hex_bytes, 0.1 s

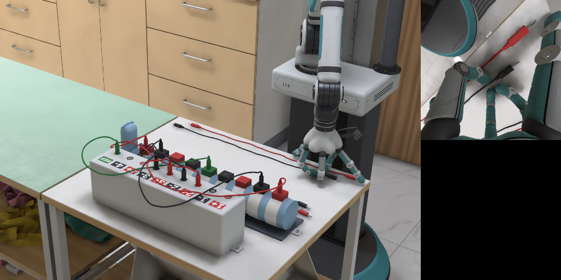R 320 1003 1708, -1 100 0, -68 -1 -73, 18, tips 0 -17 133, 112 -36 129, 10 14 133, -10 14 133, -111 -36 131. Base. Camera 1006, 1 46 89, 100 -1 0

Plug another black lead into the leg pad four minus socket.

7FF7FF809800800800E25800800800800800800800800800800800800800800800800800800
